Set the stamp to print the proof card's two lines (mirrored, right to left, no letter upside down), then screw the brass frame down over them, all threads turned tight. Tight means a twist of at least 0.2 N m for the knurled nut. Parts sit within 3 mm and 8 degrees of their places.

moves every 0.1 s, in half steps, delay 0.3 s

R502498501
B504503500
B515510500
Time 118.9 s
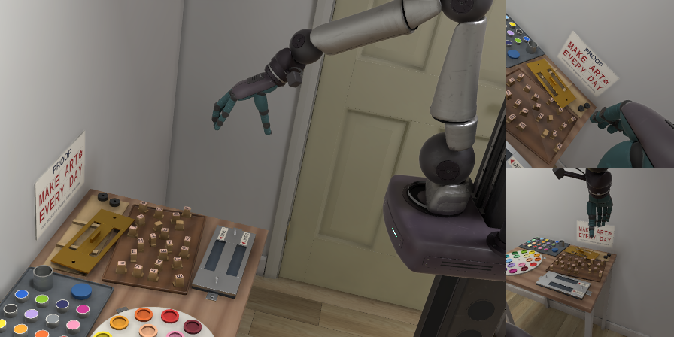C530 R520678602500600500400500498096t515488623i521606624m504606625r487607622l472604602e615579574

B529518500
B538523500
R494504495 B538523500
B528518500
B513509500
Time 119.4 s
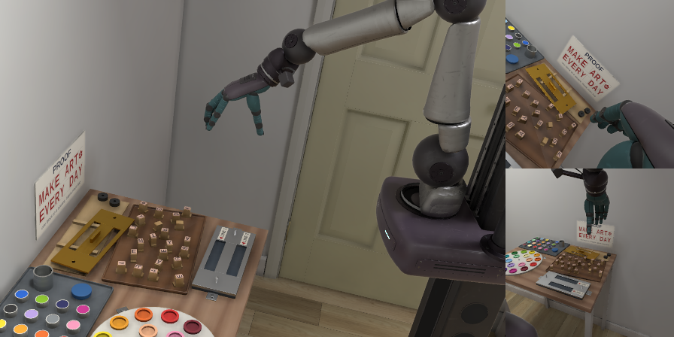C530 R513677598500600500400500498096t515488623i521606624m504606625r487607622l472604602e609579570

hold
hold
hold
hold
hold
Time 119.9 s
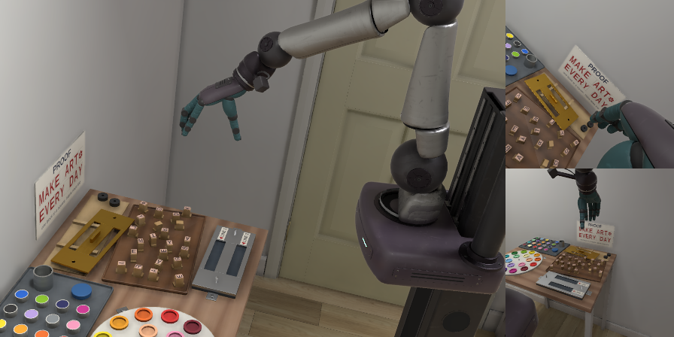C530 R504677591500600500400500498096t515488623i521606624m504606625r487607622l472604602e598579562

hold
hold
hold
Rm500499500
Ri498500500m500488501r500494501l500499500
Ri496500500m500457488r500467498l502482507
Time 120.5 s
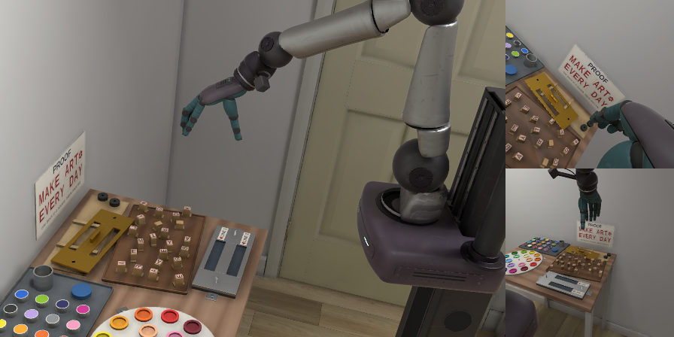C530 R503678591500600500400500498096t515488623i521606624m504606625r487607622l472604602e598579563

Ri495500500m502443464r502439474l505451500
Rm502459455r502447453l507439474
Ri498500500m502482467r504472453l505458452
Rl503486463
Rm500498493r500499492l500500482
Rr500500498l500501496
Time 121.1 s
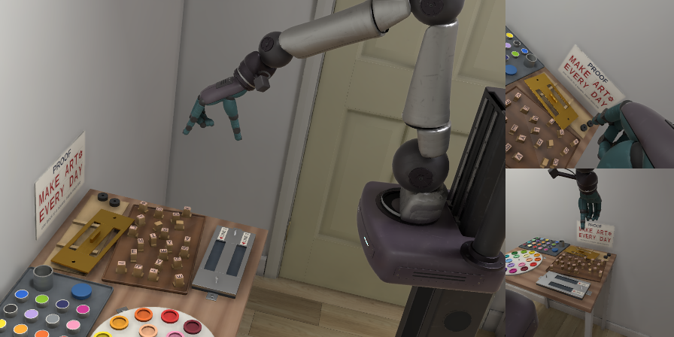C530 R503678591500600500400500498076t515488623i517605624m505552600r487554607l474566607e598579563

R500502500500502500500t500510501i500490501r500501496l501501497
R497506498500506500500t500512502i500489502
R492514494500512500500t500514501i500486501
R483528489500520500500t500512500i500487500
R475544483500530500500t500510500i500489500
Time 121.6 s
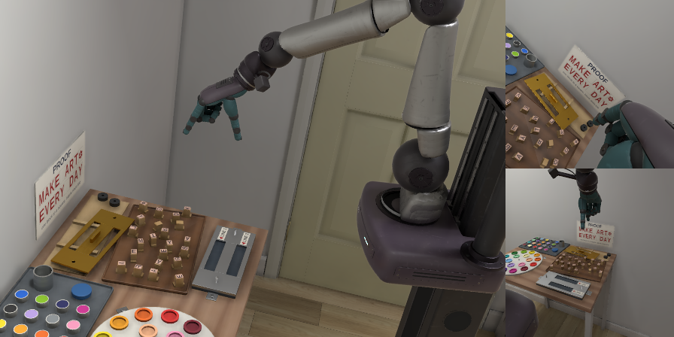C530 R503678591500600500400500498067t515490624i515602625m506543575r490540569l478539561e598579563

R464562478500542500500t500510500i500489500
R458576473500550500500t500511500i500488500
R453582469500556500500t500509500i500488500
R452584468502558501500t500509500i500488500
R450584467502560501500t500509500i500494500
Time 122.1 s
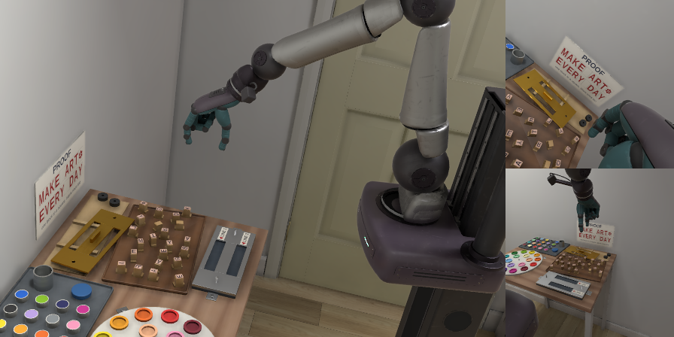C530 R500683589501600500401501511040t515508625i515583626m506543575r490540566l479539560e592580561

R450582467502560501500t500501499i500496499
R449582468502560501500t501515496i502483495m500500498r500500498l500500498
R449582468502558504500t500503499i500497499m500501500r500500499l499500500
R449582468502558504500t501516496i502487496m500500498r500500498l500500499
R450584467500558503500t499497502i498508503m500500501r500500501l500500501e443672358
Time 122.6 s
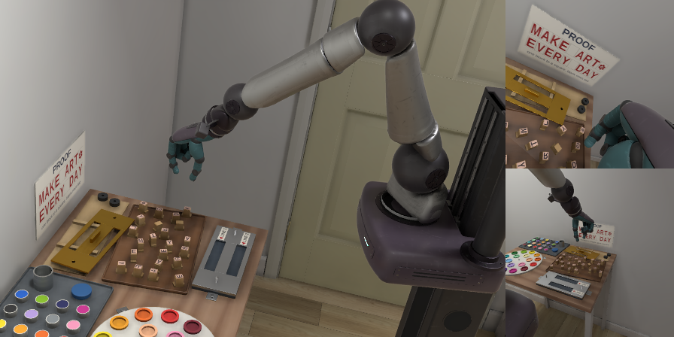C530 R490700583502600499412502548017t515523625i516567626m506543574r490540566l479539560e571591539

R450584467502560501500t500504500i500498500m501500500r500501500l501500500e452680382
R453586469500558500500t499494502i498509502m500500501r500500501l500500501e457676412
R456586472500554500500t500496501
R463582479500546500500i499506501
R472572484500536500500
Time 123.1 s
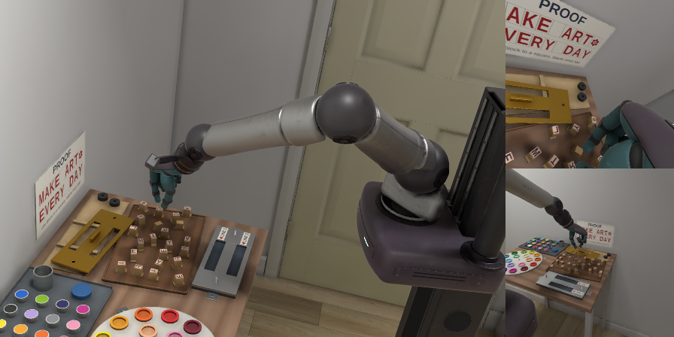C530 R478719576500600500443500582005t515532623i516560625m506543574r490540565l479539559e557621509

R480558490500526500500l501500500
R489540494
R496526499
R500512500
hold
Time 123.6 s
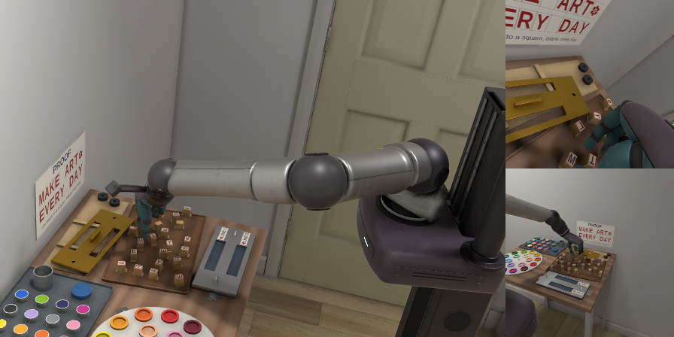C530 R471735571501600500471500596011t515528624i515565625m506543574r490540566l478539560e550648501

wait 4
R503496502
R505496504
hold
hold
hold
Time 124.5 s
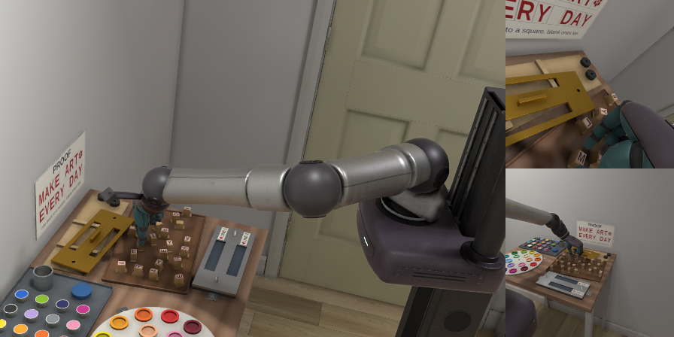C530 R470738570500600500473500596012t515528624i515565625m506543574r490540566l479539560e549651502

R500508503502502501500
R499518504502504501500
R499526504
R502526504
R503520502
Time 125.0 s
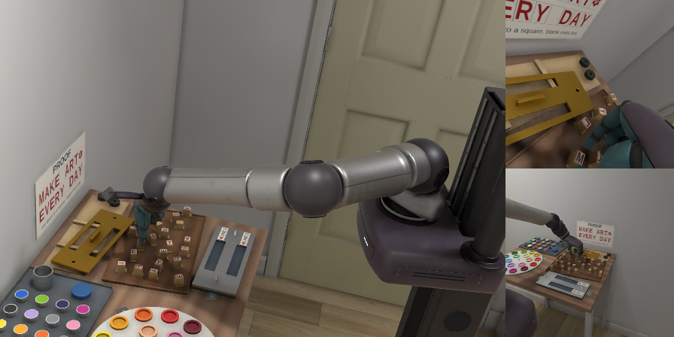C530 R470738571500600500474500597012t515528624i515565625m506543574r490540566l479539560e549651502

R502512501t500505500i500496500
R502508501
Rt500505500i500496500
Rt500504500i501496500
Rt500502499i500498499
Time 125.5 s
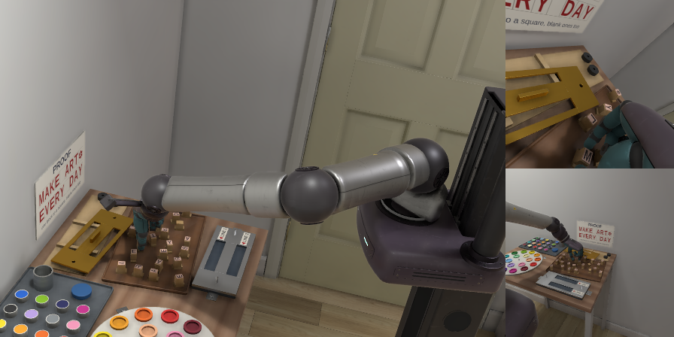C530 R470743571500600501475499597008t515530624i515563625m506543574r490540566l479539560e548654502

Rt501506498i501494498m500500498r500500498l500500498
R502498501i501494498m500500497r500500497
R502486501t501507498i501494498m500500497r500500497l501500497
R503470502500498500500m500500497r500500497
R511452506500492500500m500500497r500500497l501500498
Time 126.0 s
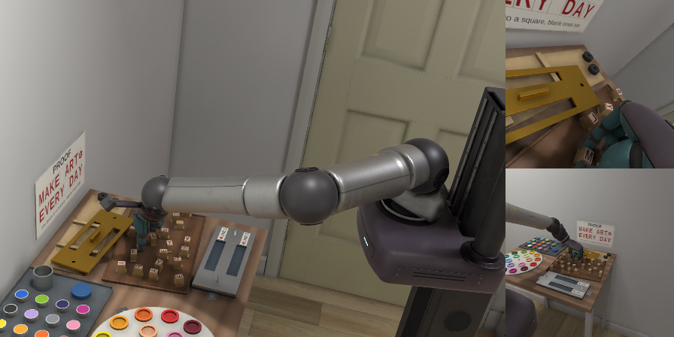C530 R470743571500600501475499597005t515533624i516561625m506543573r490540565l479539558e548655502

R526444509500484500500m500500497r500500497l500500498
R553452516500464500500
R583468523500444500500m500500497r500501498l500501498
R605486530498430499500
R618496533498422499500
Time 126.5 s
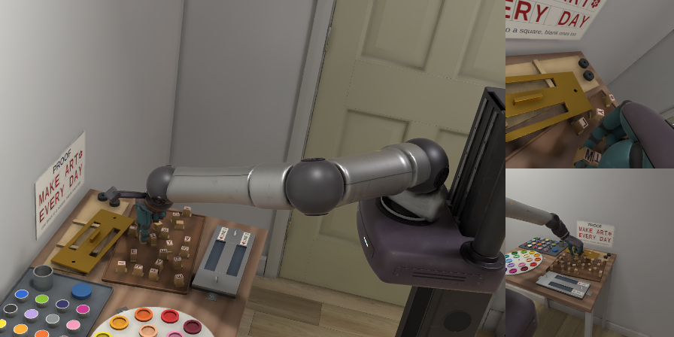C530 R472736572500600501470499595004t515533624i516561625m506544568r490540560l479539555e550649501

R620500534501422498500m500501498r500501499l500501499
R614496529502422501500e506334736
R607492524502422501500e514378732
R605494520500420503500r499501499e523416719
R601500519498424503500e524450692
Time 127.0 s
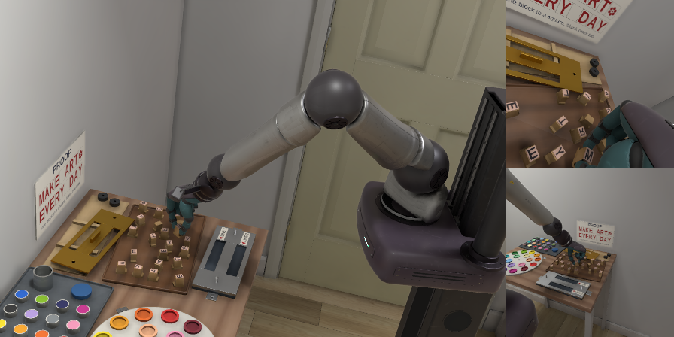C530 R494735578502600500429501570005t515533624i516561625m506544565r490541558l479541553e553616519

R585514514496438502500e511482650
R560526511496456502500
R535532504497476500500
R518532503
R507520500498496499500
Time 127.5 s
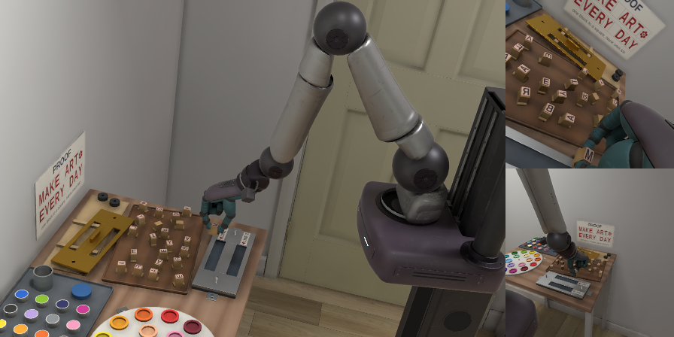C530 R513735582500600501404500527005t516533624i516561625m506545564r490542558l478541552e556598561

hold
R502502501
hold
hold
hold
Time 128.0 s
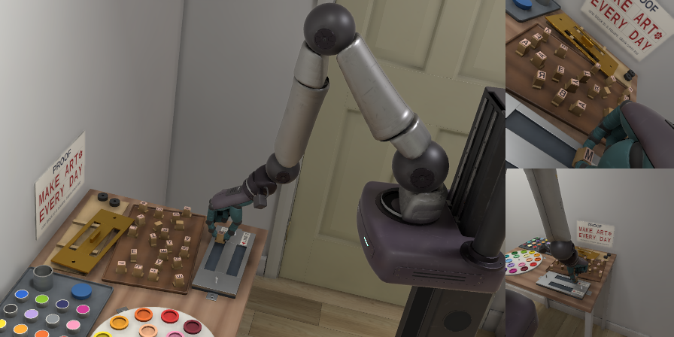C530 R516740582500600500402500519005t516533624i516561625m506545564r490542558l478541552e553602568

R502500501
R503502502502502501500
R505504504503504502500
R505508504
R503510502
R503510502
R503508502
R503506502
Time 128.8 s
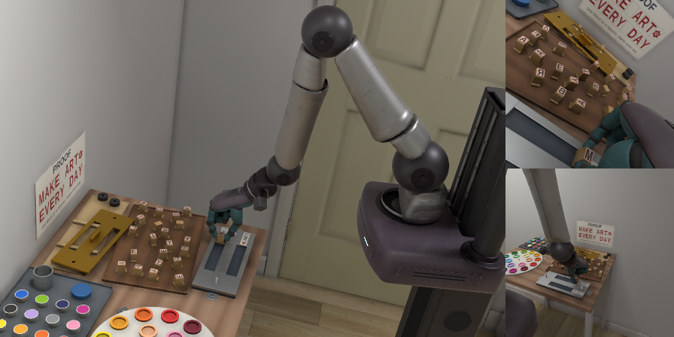C530 R517741583499600501402499521005t516533624i516561625m506545564r490542558l478541552e552603567

hold
R502502501
hold
hold
hold
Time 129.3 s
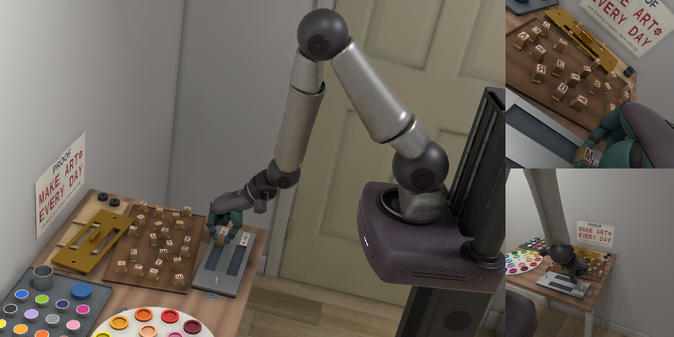C530 R517742583499600501402499521005t516533624i516561625m506545564r490542558l478541552e550604567

R502500501
hold
R502502501
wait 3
R500500500t500503499i500497499
R502498501t500501500i500500501
Rt500498500i500502500
R503494500t500497500i500502500
R503486500t500498500
R501476498499498502500t500498500m500500501
R490464493499496502500t500498500i500501500m500498503r500500503l500500502
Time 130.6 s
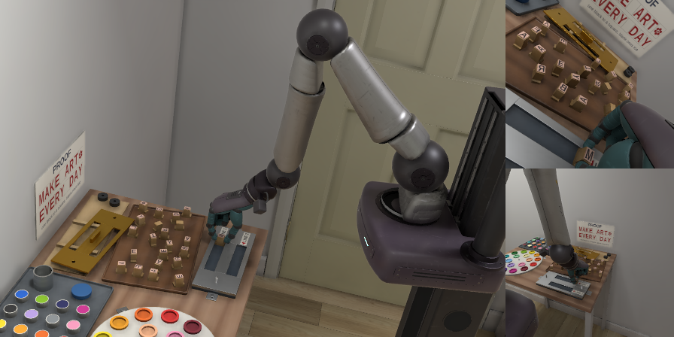C530 R517743583499600501402499521006t515533624i516562626m506545564r490542558l478541552e550605567

R475458486500490500500m500498504r500499504l500500503
R444462467500480500500i499501500m500500503r500499503l500500503
R413474449498470499500t500499500i499501500m500500502r500500502l501498503
R384488431498460499500m500502504r500500502l501498503
R372496424498456499500m500501504r500500502l501499503
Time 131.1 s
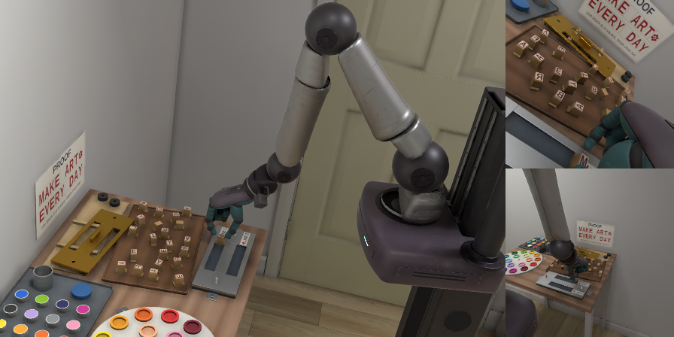C530 R515738582499600501402499519010t515529624i516564625m506543567r490542560l478541554e554600567

R381506429500458500500m500501504r500500502l500500502
R399512441500464500500r500500502
R433514459500476500500m500500502l500500501
R463512476r500499501
R486508489r500499501
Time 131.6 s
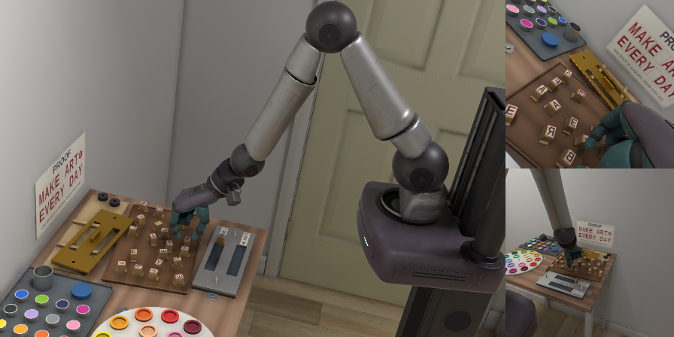C530 R496735571500600500400500496012t515528624i515566625m506544572r490541563l479539558e553602570

R497504498499498502500
hold
hold
hold
R501508498
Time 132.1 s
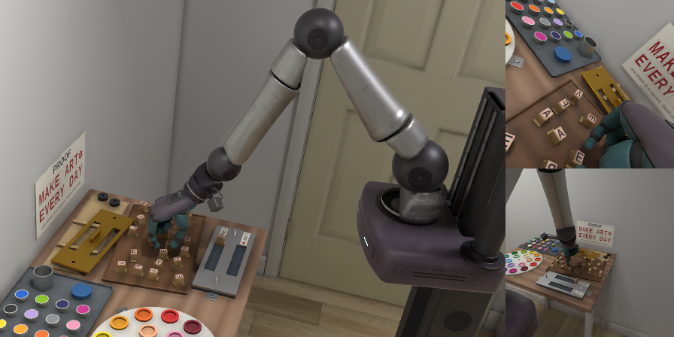C530 R485738564500600500402500482012t515528624i515566625m507544574r490540566l478539560e549607574

R501518498500498500500
R501526498
R500526500
R502520501
R502514501t500504500i500495500
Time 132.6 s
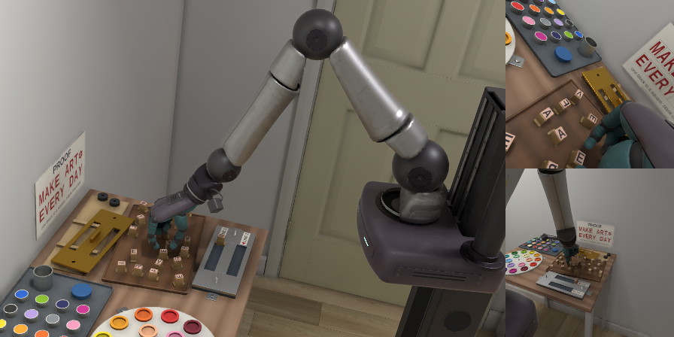C530 R484739564500600500402500482012t515528624i515566625m507544574r490540566l478539560e548607574

hold
R503506500i501495500
Rt500503500i501495500
Rt500501500i500497499
R502498501t501505499i501494498m500499498r500500498l501500498
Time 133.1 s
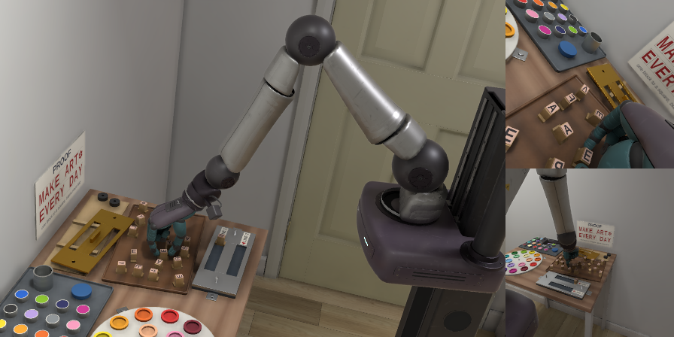C530 R484743564500600500402500481009t515530624i515563625m507544574r490540566l478539560e546611574

R502496501t501507498m500500497r500500497
R502484501t501508498i501494498m500500497r500500497l501500497
R504470501500496500500m500500497r500500497
R512452504500482500500m500500497r500500497l500500498
R522446507500468497500m500500497r500500497l500500498
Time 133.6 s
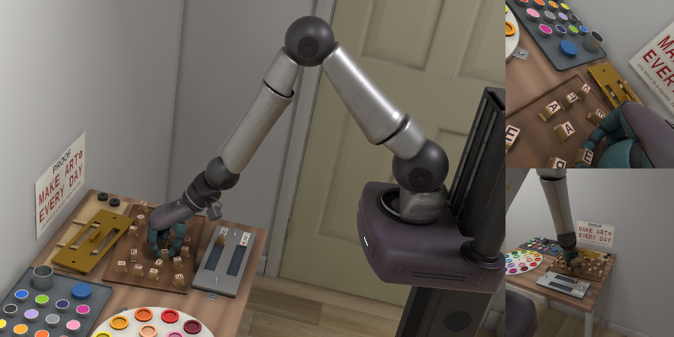C530 R484744564500600500402500481005t515531624i516560625m507544572r490540564l479539558e545611573

R527454511498456499500
R530472513500452500500m500500497r500501498l501501498
R527484513499450502500
R525486514500450503500e590628715
R528486516499442502500m500500498r500501499l500501499e600668705
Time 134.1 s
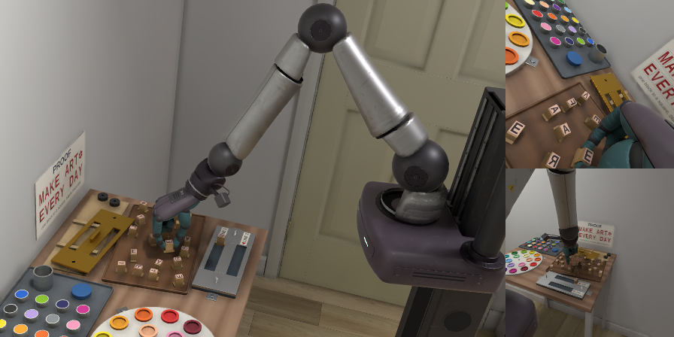C530 R487736564501600500405501468005t515532624i516560625m507544568r490540560l479539555e553607588

R538488519499428502500
R549492518497414500500
R555492520496402502500
R561494519497392500500
R565496520497386500500e516608522
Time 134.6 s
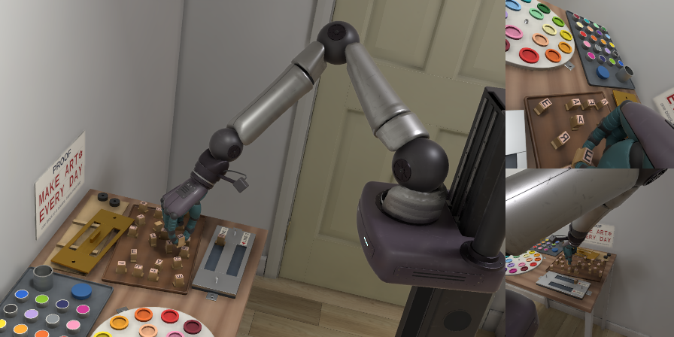C530 R492734567501600501421502438005t515532624i516560625m507544565r490541558l479541553e571632629

R565498520498384499500e489576504
R568500520498382499500e472548491
R568498520500382500500e464526485
R568502520501382498500e455512480
R565498520501384498500e454502478
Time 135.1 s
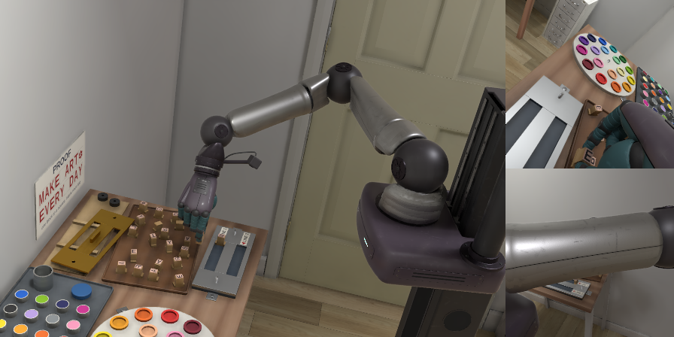C530 R505733572500600500488500401005t515532624i516560625m507544564r490541558l479541553e580660641

R565498520501384498500e451492475
R565502520501386498500e458488476
R563504520501392498500e461486478
R555510517504402498500e471484482
R543520513504426498500e474494485
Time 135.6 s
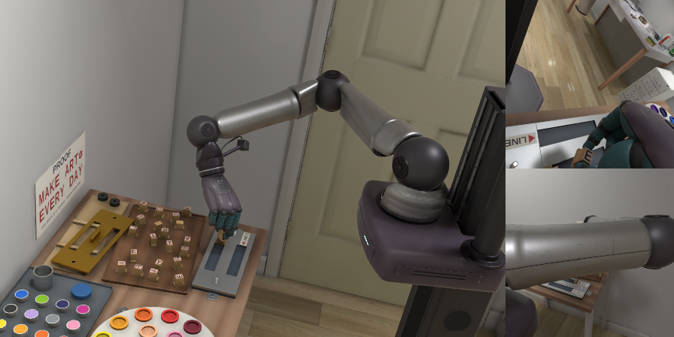C530 R518733576499600499564500423005t515532624i516560625m507544564r490541558l479541553e573663638

R530534508503448500500
R518536503
R509534502
R504520498501496498500
hold
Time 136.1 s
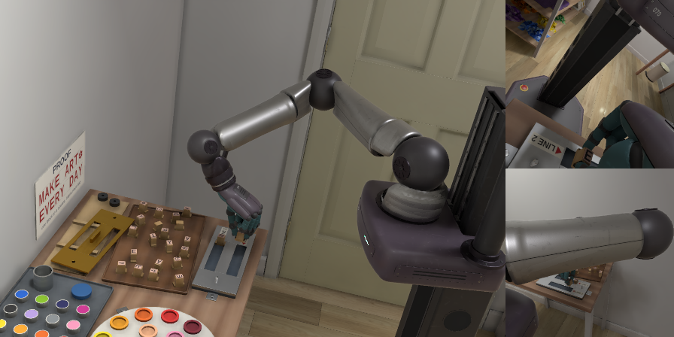C530 R528736580500600500597500475005t515532624i516560625m507544564r490541558l479541553e568662635

hold
hold
hold
hold
hold
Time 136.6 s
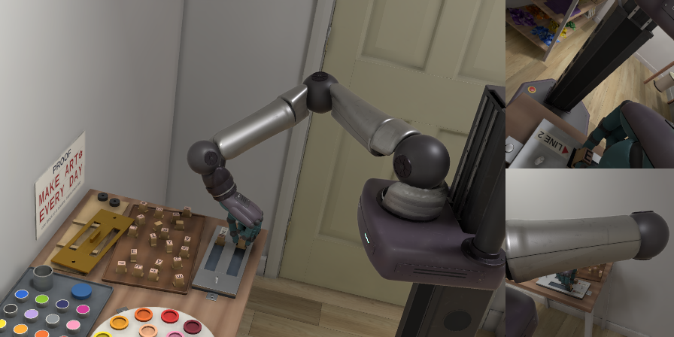C530 R529740580500600500598500480005t515532624i516560625m507544564r490541558l479541553e566663634

R501498498
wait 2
R502500501
R503502502498500499500
R502506504
R503508502
R503510502
R503508502
R502506501
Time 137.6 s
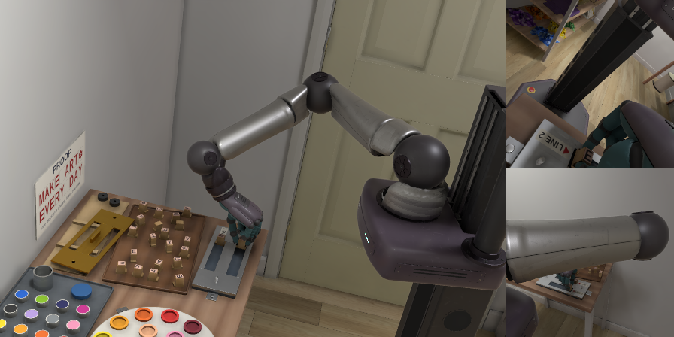C530 R529741580501600499598499480005t515532624i516560625m507544564r490541558l479541553e566664634

R502504501
hold
hold
R501500498
hold
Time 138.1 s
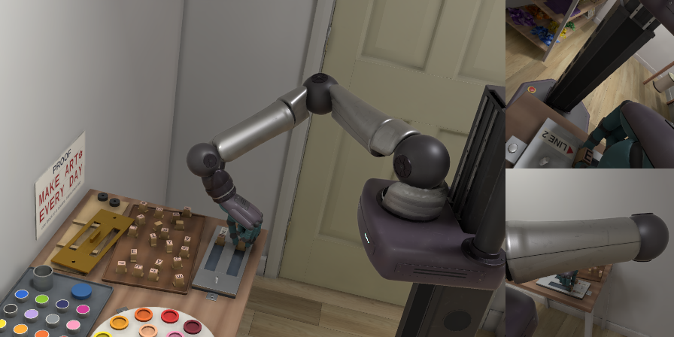C530 R529742581501600499598499480005t515532624i516560625m507544564r490541558l479541553e567664634

hold
R501498498t500504499i500497499
R503496500t499500500i500500501
Rt500498500i500502500
R503494500t500496500i500503500
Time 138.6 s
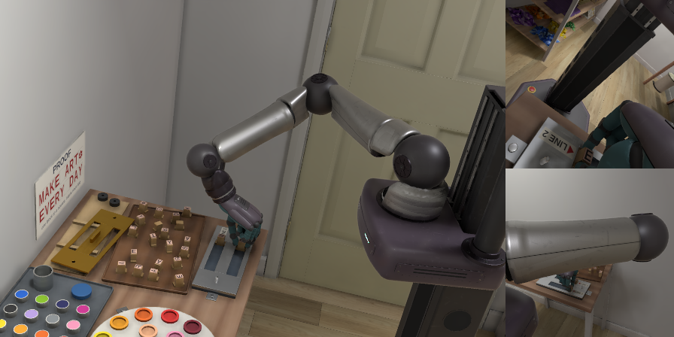C530 R529743581501600499598499480005t515532624i516560625m507544564r490541558l479541553e566664634

R501486498
R500476500500502500500i499503500m500500502r500500501l500500501
R496464499500508500500r500500503
R486458499500520500500m500499507r500500504l501497503e504488505
R470464497500542500500i500501500r500500504l501498503e506496505
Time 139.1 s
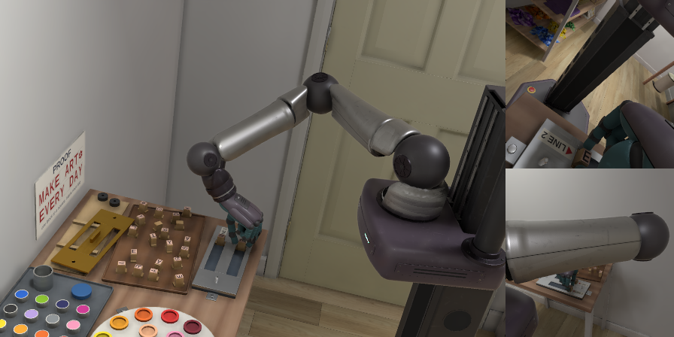C530 R529742581501600499598499480010t515528624i516563625m507544564r490541558l479541553e567664634

R451476495502564501500m499501504r499501503l500499503e510506507
R434488495502584501500m499500502r500500502l500500502e511510509
R424496494502598501500m500500502r500500502l500500502e514518508
R418498495500606500500m500500502l500500502
R416498494500608500500m500500502r500499501
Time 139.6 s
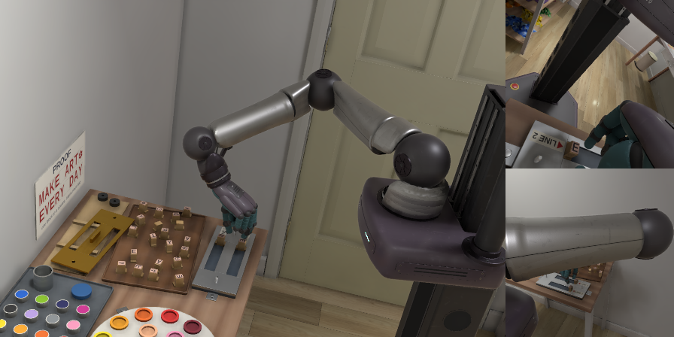C530 R525735580501600499592499462012t515528624i515566625m507543571r490541563l479539556e568662635

R416500494502608501500r500499501l500500501
R418502492500606503500e523504513
R428508495500594503500e521510511
R442514496499576502500
R462516496499552502500
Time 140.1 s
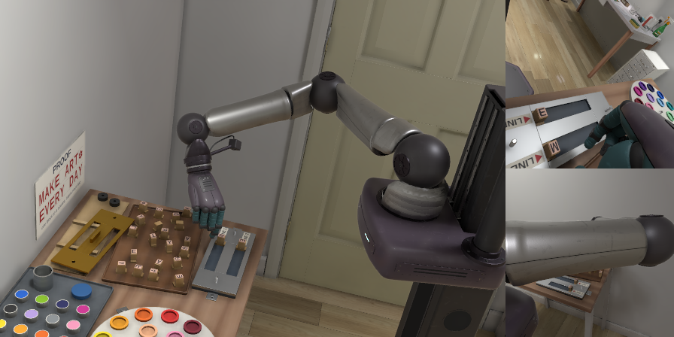C530 R507735579501600500538500407012t515528624i515566626m506543574r490540565l478539559e571664637

R480514497500530503500
hold
R498504499
hold
R501500498500500500500
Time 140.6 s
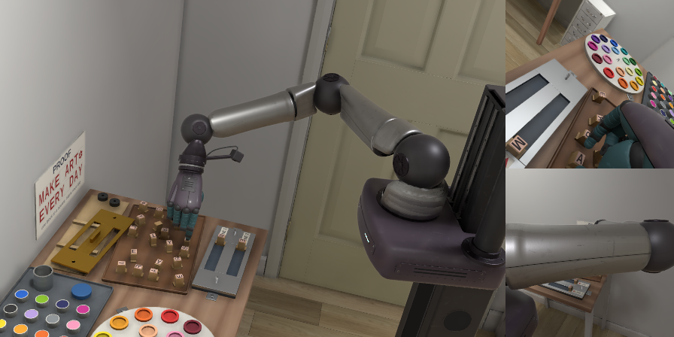C530 R497737579500600500495500400012t515528624i515566626m506543574r490540566l478539559e574665638

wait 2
R502508497
R502518494500498500500
R502526494
R501526496
R501520498
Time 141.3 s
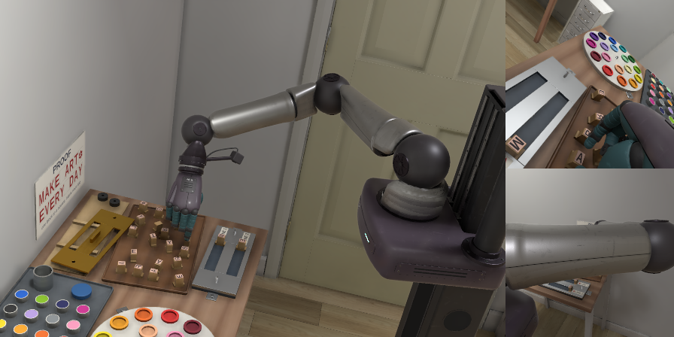C530 R497738578500600500494500400012t515528624i515566626m506543574r490540566l478539559e574665638

R503514500t500505500i500495500
R503508500
Ri501494500
R501502498t500504500i501494500
Rt500502499i500496499
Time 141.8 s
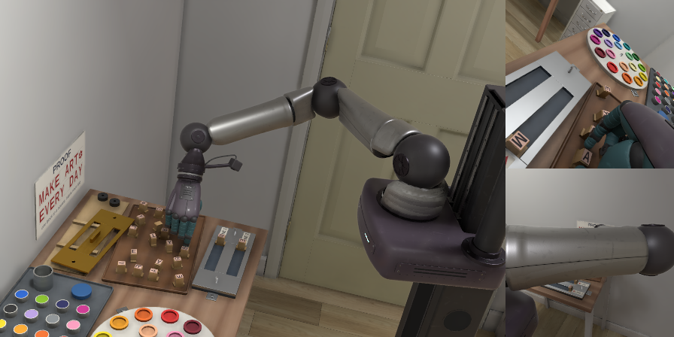C530 R497743578500600500495500400010t515529624i515565626m506543574r490540566l478539559e573668638

R501500498t501507498i501493497m500500498r500500498l501500498
R501496498m500500497r500500497
R503486500t501509498i501493498m500500497l501500497
R503472500500504500500m500500497r500500497
R508456499500516500500m500500497r500500497l500500498
